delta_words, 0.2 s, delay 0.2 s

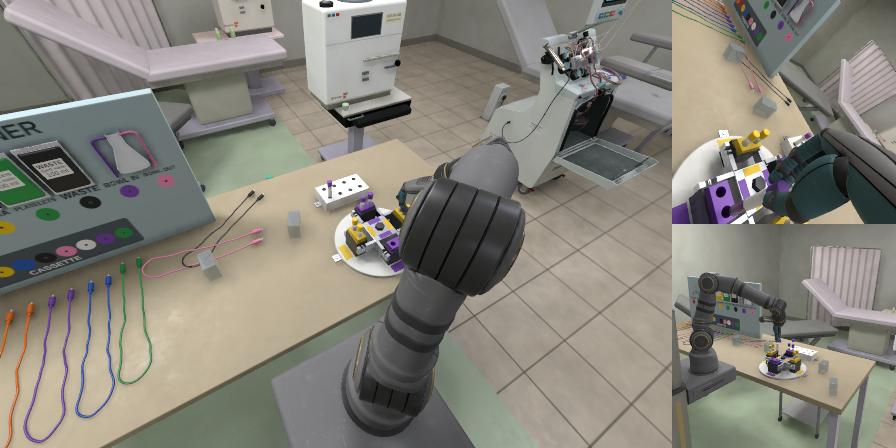R 178 471 449, -2 100 0, -83 -1 55, 8, tips 12 28 104, 18 47 105, 4 50 105. Base. Camera 672, 0 75 66, 100 0 0

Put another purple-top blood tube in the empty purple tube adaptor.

R left 1 down 38 near 1 tipaway 0 close 8t501507498i499496499m500496498 B500500500
